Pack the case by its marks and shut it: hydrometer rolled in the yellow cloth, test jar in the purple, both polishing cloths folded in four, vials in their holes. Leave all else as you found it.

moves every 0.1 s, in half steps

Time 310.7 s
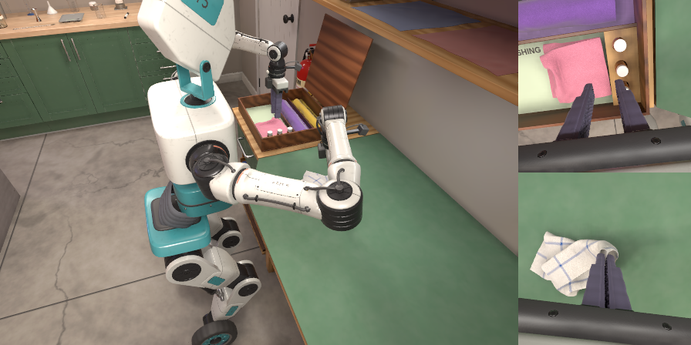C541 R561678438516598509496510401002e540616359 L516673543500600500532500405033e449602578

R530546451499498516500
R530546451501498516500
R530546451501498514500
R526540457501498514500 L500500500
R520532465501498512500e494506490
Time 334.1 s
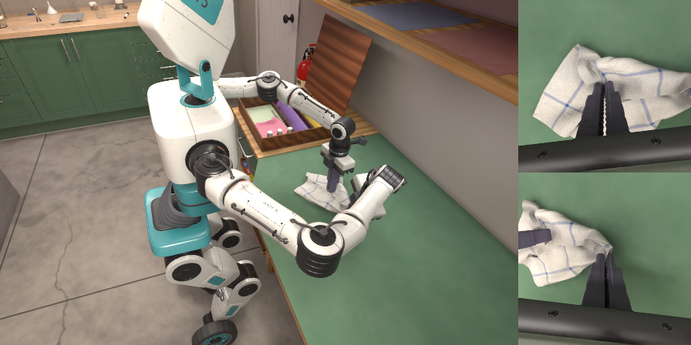C541 R571695422488591538520540411002e528628341 L564702458500600500542500409004e508622505

hold
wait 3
L494484504494502500500
L488466507490502498500
L487458513490502496495
L485458513492504496500
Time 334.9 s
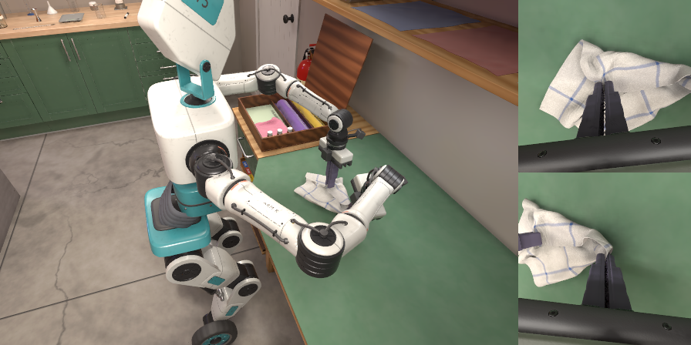C541 R571695422488591539520540411002e528628341 L562696459502600495541495409003e507618513

L485460515490506498500
L485462515490504498500
L488476511
hold
hold
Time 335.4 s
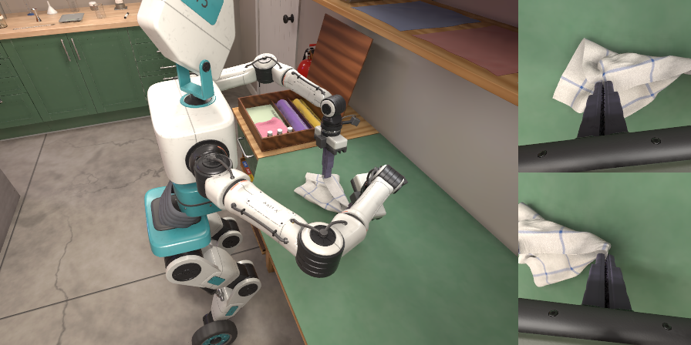C541 R571695422488591539520540411002e528628341 L559689462503599489538489408002e505613523

hold
L500500500500502500500
hold
hold
R488478505494494498500 L490484510496502498500e489482527
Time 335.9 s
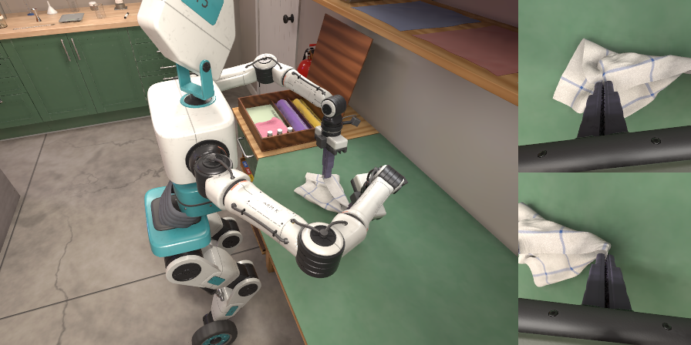C541 R571695422488591539520540411002e528628341 L559689462503599489537489408002e505613523

R476456509490490494500 L479466521492504496500
R470448511488488491500 L475458527490506494500
R470450509486488493500 L475460523488506495500
R470450509486490493500 L475458523488506497500
R469448513488490495500 L471458523490504496500
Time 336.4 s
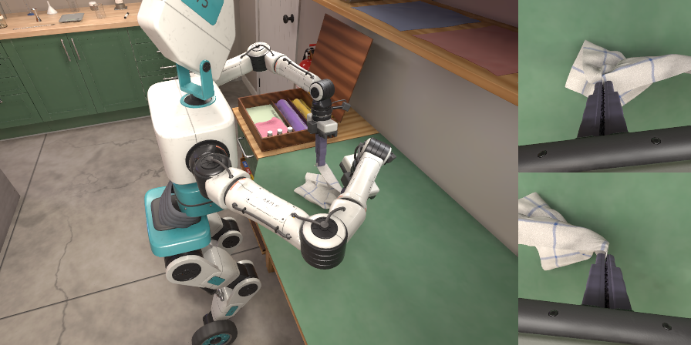C541 R564682424491596526531528409002e530623343 L553678468507598479532478408002e498608538

R467446518492490496500 L467456526
R465444520496490496500 L465452528500502500500
R461444522500490498500 L463450528502502502500
R459444524500490498500e507472514 L463450528504500502500e473466521
R459444524498490498500 L461450528e471466521
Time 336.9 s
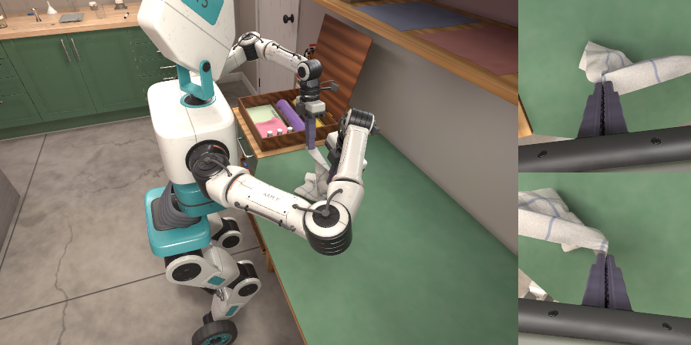C541 R553666430493597522540523411002e532617347 L543665475508597478531477408002e490601548

R459444524498492498500 L461450528502500502500e471474523
R461444522498492498500 L461450526502500502500e471476521
R463446522498490498500 L463450524e471476519
R463446522500492500500 L465450524502500502500e473478515
R465448520500492500500 L467450522e475478513
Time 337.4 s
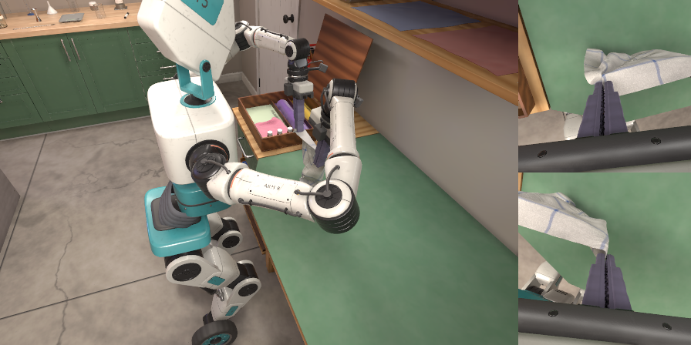C541 R544652435494598519547520414002e535609353 L533652482507598480531479407002e482594554

R469448517500492498500 L469450519
R471450515500494498500 L471450517502500502500
R471450515500494500500 L471450517
R471450515500492500500 L471448517
R469450517500492498500 L471450517
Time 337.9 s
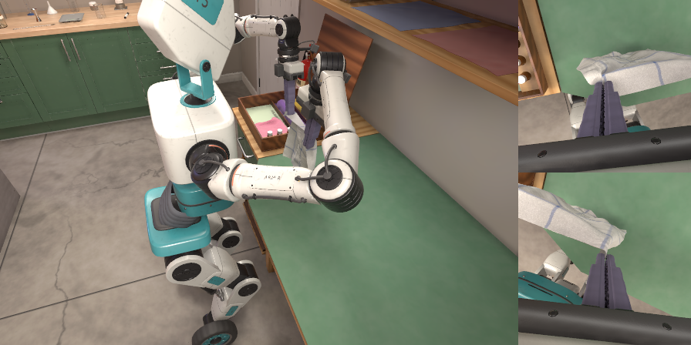C541 R534637440494598519554519418002e536601359 L524637487507598481531480407002e475589558

R471452515498494498500 L473454517
R482470509 L482472511
hold
L502500498
L502500498502500500500
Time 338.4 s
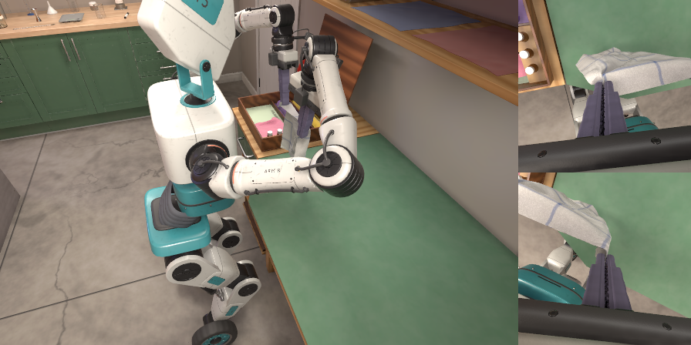C541 R530630442494598518556518419002e536597363 L520631489506598481531480407002e472587559

hold
hold
hold
hold
hold
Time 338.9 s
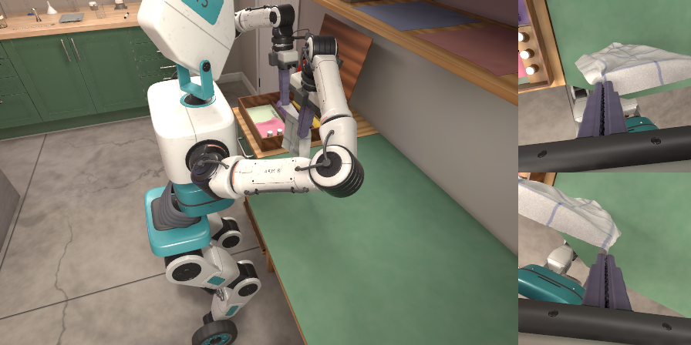C541 R530630442494598518556518419002e536597363 L520631489506598482531481407002e472587558

hold
hold
hold
hold
hold
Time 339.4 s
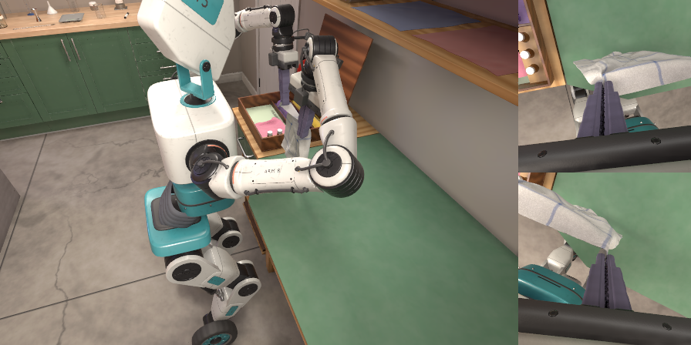C541 R530630442494598518556518419002e536597363 L520631489506598482531481407002e472587558

hold
hold
hold
hold
hold
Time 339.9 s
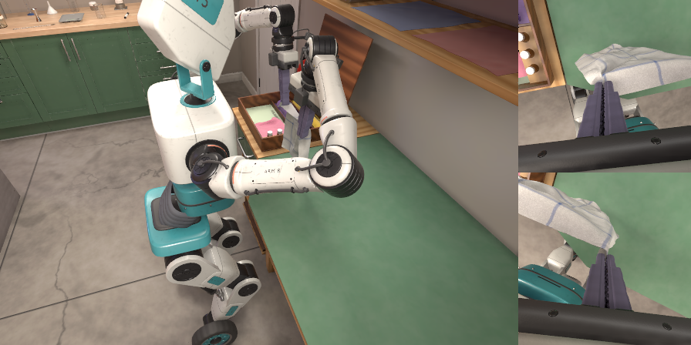C541 R530630442494598518556518419002e536597363 L520631489506598482531481407002e472587558

hold
hold
hold
hold
hold
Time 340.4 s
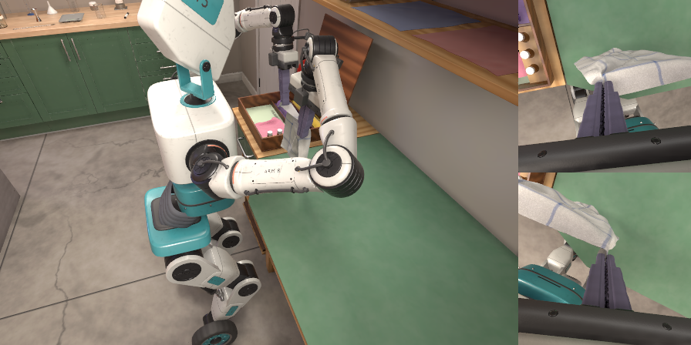C541 R530630442494598518556518419002e536597363 L520631489506598482531481407002e472587558

hold
hold
hold
hold
hold
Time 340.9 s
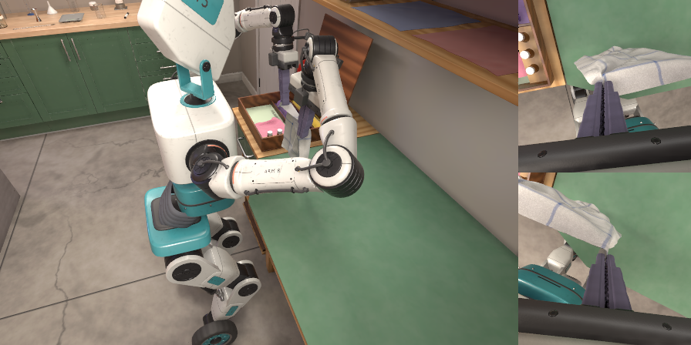C541 R530630442494598518556518419002e536597363 L520631489506598482531481407002e472587558

hold
hold
hold
hold
R506512506e500502498 L502520504
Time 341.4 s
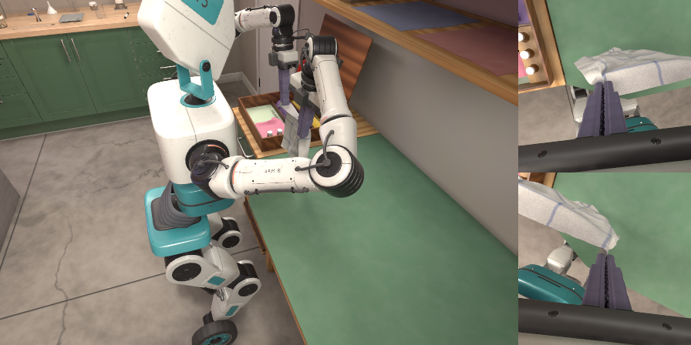C541 R530630442494598518556518419002e536597363 L520631489506598482531481407002e472587558

R512524509e502506500 L506542506500502500500e500514510
R517530511e506510502 L508550508e500516510
R517530511 L508548508
R517528511 L510546508
R519528511 L514544507
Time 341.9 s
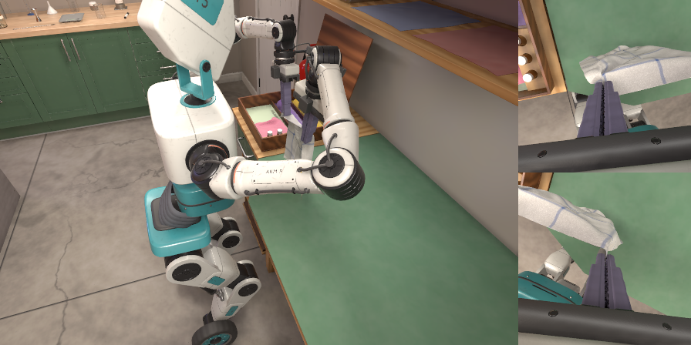C541 R534638445494598518556518419002e537600364 L523643491506598482531481407002e473592561

R527530513502500498500 L522538509
R531530513502502498500 L529534511502500498500
R535528510502504498500 L535530512
R539528512502504496500 L537526512502500496500
R541528512500504496500 L537526512
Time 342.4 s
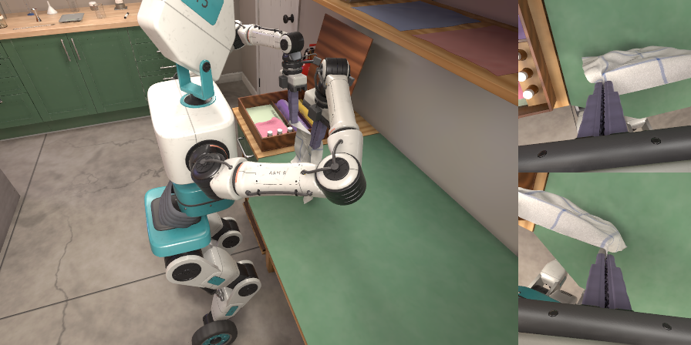C541 R543646449496598519554518418002e540604365 L531652494507598483530481407002e476596561

R539528512500504498500 L539528512502500496500
R539530512502504498500e504508506 L539528512e512510495
R539530512 L537526512500500496500e510508496
R539528512502504498500 L539526514
R539530512500504496500 L539528514502500496500
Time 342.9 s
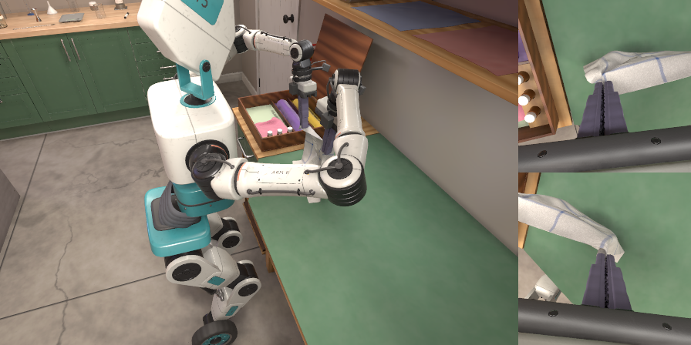C541 R553654452498598520552518417002e542607367 L541660498510598483530481406002e480600560

R541530512500504496500 L539528512
R539528512502504496500 L537526512502500496500
R539528512 L537526512502500496500
R539530512502504496500 L537526512502500496500
R539530512 L539528512502500496500
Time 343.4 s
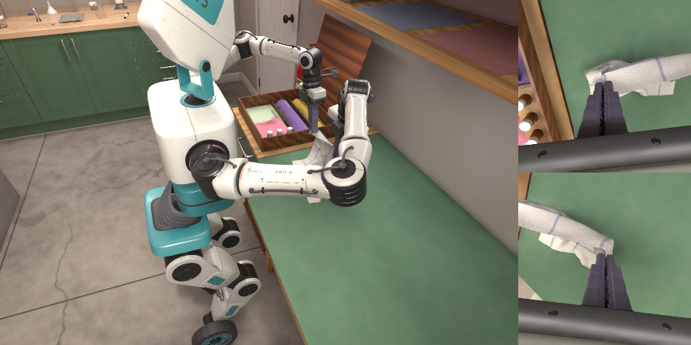C541 R564662456501598521550517415002e544611371 L551667501513598485529482406002e484605558

R539528512502504496500 L539526514500500496500
R539528512502504496500 L537526514500500496500
R539530514502504496500 L537526512502500496500e512510489
R539530512502504498500 L539528512502500496500e513508487
R537526510502504498500 L537524510502500496500
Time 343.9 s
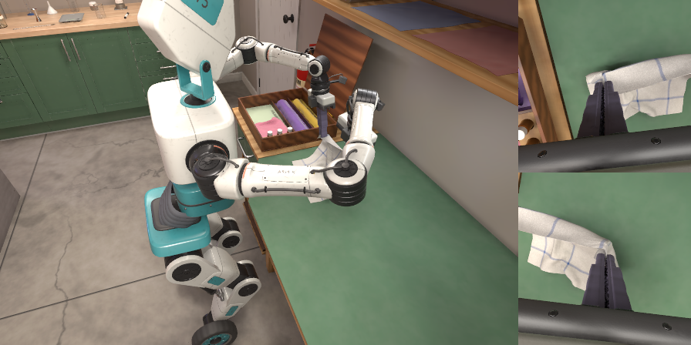C541 R574670459504598522547517414002e546615375 L561674504516598485529481406002e488609555

R522516507 L520516507502500496500
L506506504
R500500500
hold
hold
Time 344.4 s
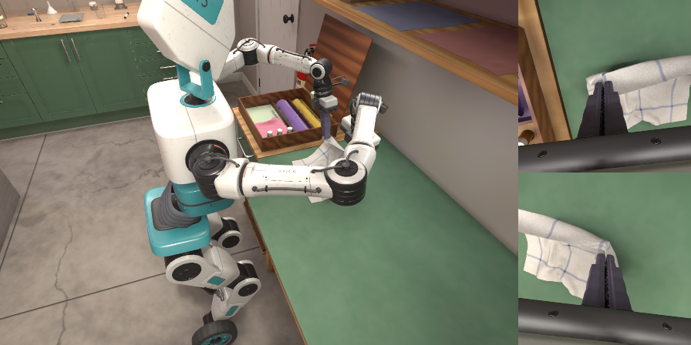C541 R578673460505597522546518413002e546616376 L565677506518597486528482406002e489610555

hold
R500498500
R492502496498498502500 L492500496500500502500
R475508489496496504500 L480504491498502508500
R461514482494494506500 L471508485498504510500
R459514480494494508500 L467510483498504510500
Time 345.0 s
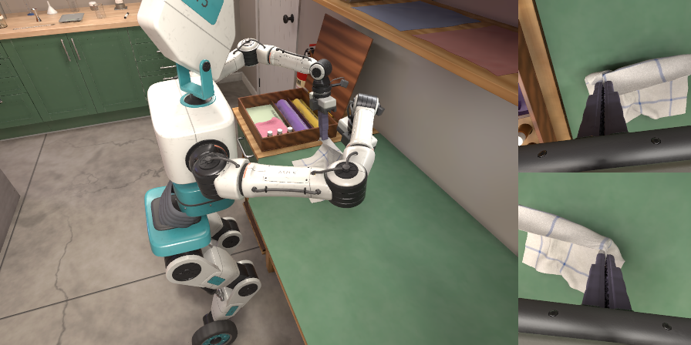C541 R573674458502598520548517414002e546617374 L561677504513598485528482406002e489610555

R459516480494494510500 L467510483498502510500
R459516480494492510500 L467512485497502512500
R459518480496492506500e495502484 L465514484498504510500
R461520482498492502500e493500478 L465516484
R461522482498490498500 L467518483502502500500
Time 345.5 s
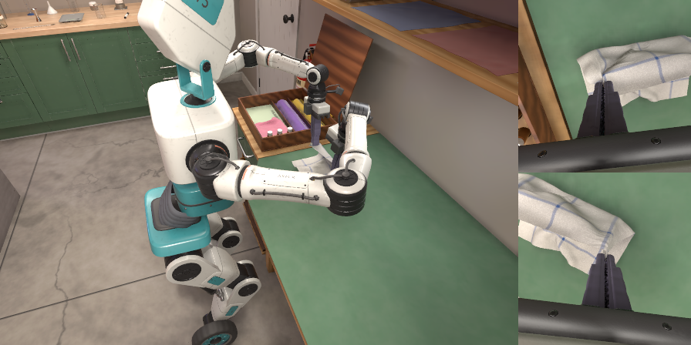C541 R562679453495599516553517417002e545618370 L552681499505599484527483405002e489612556

R461524482498490498500 L467520483502504500500
R465526480498492500500 L467524481
R467526481500492500500 L469524483500504500500e494500506
R469528483498490498500 L473522485
R473528487498490498500 L477522487500502500500
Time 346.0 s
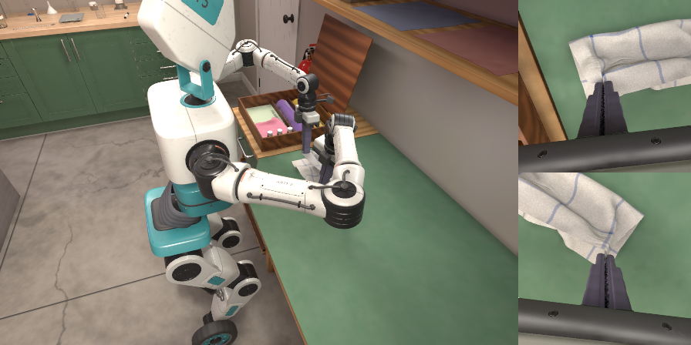C541 R552686448495599515560514422002e543621364 L543687495505599485524484404002e487612558

R479530489498492498500 L481526489
R484530491498492498500 L484528491
R484530491498492498500 L486528493500502500500
R484530491496492498500 L486526493
R488522493 L490520492500502500500
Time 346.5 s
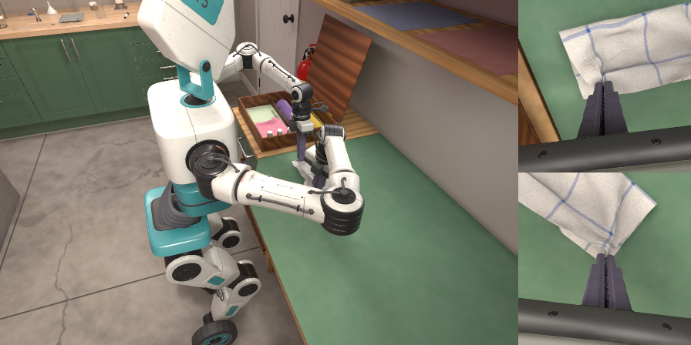C541 R547695445496599512566511426002e542624362 L539694492505599485523484404002e487615559

R494510496 L494510496
hold
hold
hold
R498500504502498500500 L500506500502500500500
R496502506 L500512502
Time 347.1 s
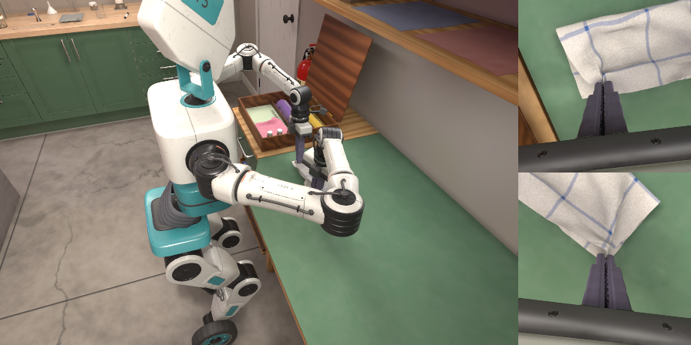C541 R546696445496599512567512427002e542625362 L538696492505599485523485404002e487616558

R496504506502500500500 L500514502502500500500
R496502506502500500515 L500514502502500502500
R496500502502500500500 L498512500502500502500
R496498498502502500531 L500508498502500500500
R496498496502502502500 L500506498502500500500
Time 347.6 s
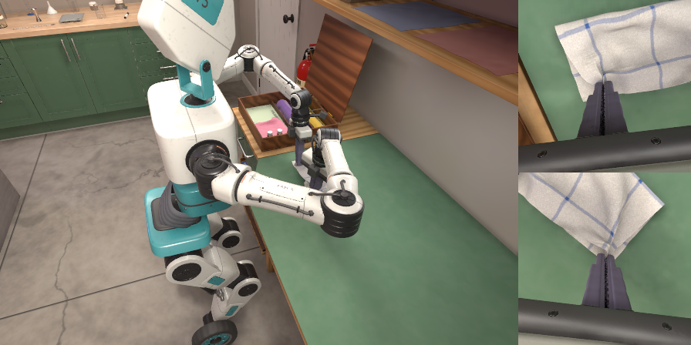C541 R545696446496599514567513426002e542625361 L538699492504599487523487404002e488617557

R496498496502502502540 L500506498
R498500496502504502532 L502506498502500500500
R498498494 L502506498
R499488486500508502500 L500504500504500502500
R501476478498514502500 L500504500508500504500
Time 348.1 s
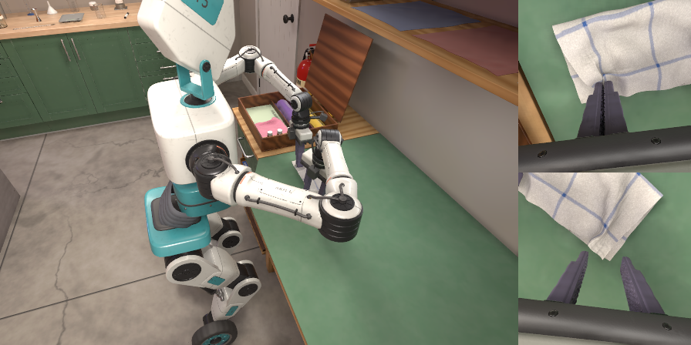C541 R545695444495599515563515424050e540625359 L538701491503599489523489403002e490618556

R503472474498514502500 L500504500510500504500
R505472474500514502500 L500504500510500502500
R503472476500516502500 L502502500508500502500e511488481
R503474476498514502500 L500502500508500504500
R501484486498508502500e491484486
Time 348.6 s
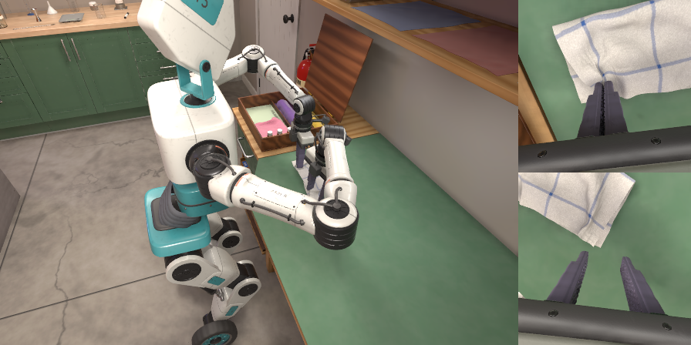C541 R546687437496599515552515416050e537622352 L538701491501600498523498403002e493615551

R502496496e498488498 L500502500
R500500500
hold
hold
L500504500
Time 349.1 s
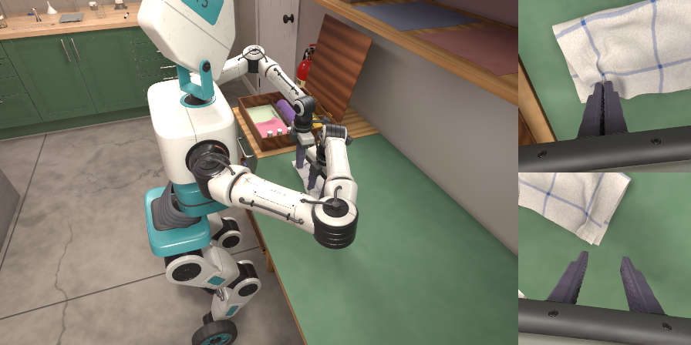C541 R546687436495599515551515415050e536621352 L538702491500600498523498403002e494615550

L500508500
L500508500
L500510500500500500510
L500508502500500500506
L498506506500500500510
L498506508
